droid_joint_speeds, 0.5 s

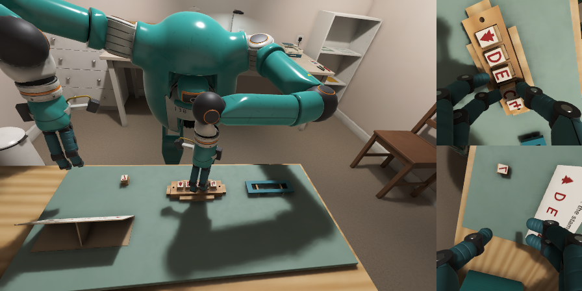R joints 127 89 -101 118 107 -79 30, 433 -287 167, 0 0 -100, 94 35 0, 42, tips 0 -30 146, 12 30 146, -12 29 147. L joints 97 40 -69 105 -97 92 -119, 436 21 60, 1 1 -100, -91 41 0, 23, tips 0 16 146, 12 -32 146, -12 -15 147. Torso joints 424. Base. Camera 810 -34 504, -76 17 -63, 14 98 11

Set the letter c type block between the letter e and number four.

[0.00, 0.00, 0.00, 0.00, 0.00, 0.00, 0.00, 0.66, 0.000, 0.000, 0.000, 0.000, 0.000, 0.000, 0.000, 0.000, 0.000, -0.02, -0.01, -0.02, -0.01, -0.03, -0.02, 0.00, 0.94, 0.000, 0.000, 0.000, 0.000, 0.000, 0.000, 0.000, 0.000, 0.000, 0.000, 0.000, 0.000, 0.000]
